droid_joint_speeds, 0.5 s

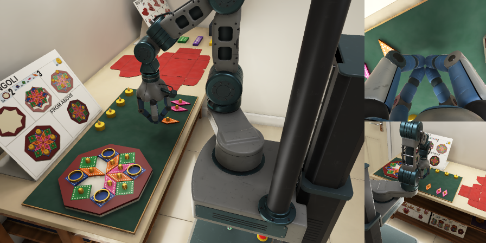R joints 62 -69 -6 139 0 48 -17, 378 -120 76, 0 -1 -100, 92 39 -1, 6, tips 0 -13 158, 12 0 158, 0 12 158, -12 0 158. Torso joints 529. Base. Camera 7 636 665, 27 -76 -59, -95 -31 -4

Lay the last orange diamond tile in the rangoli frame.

[0.35, 0.06, 0.15, -0.09, -0.01, -0.05, 0.09, 0.87, 0.000, -0.007, 0.000, 0.008, 0.000, 0.001, 0.000, 0.010, 0.001, -0.008, 0.000, 0.001, 0.000, 0.000, 0.000, 0.000]
